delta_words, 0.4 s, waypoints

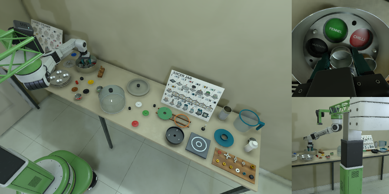R -543 1116 1284, 0 100 0, 100 0 4, 59. Base. Camera 1977, 3 79 62, 100 -4 0

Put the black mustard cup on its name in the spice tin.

R right 1 up 147 away 1 tipnear 1 B500500500
